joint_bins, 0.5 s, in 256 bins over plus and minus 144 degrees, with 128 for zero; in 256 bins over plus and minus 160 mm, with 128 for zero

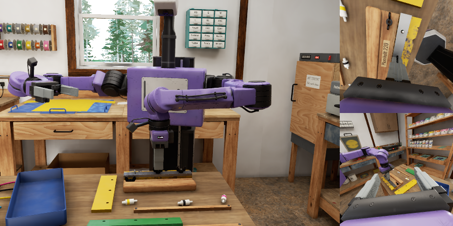R joints 136 93 49 110 154 64 -101, 481 -267 274, 32 95 -7, 95 -31 5, 94. L joints 93 28 86 99 59 105 -36, 479 53 53, 0 0 -100, -95 -30 0, 3. Torso joints 650. Camera 1383 243 413, -97 -17 -20, -17 98 2

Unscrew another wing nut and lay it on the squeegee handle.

128 128 128 128 128 128 128 255 126 128 130 128 126 129 145 0 128
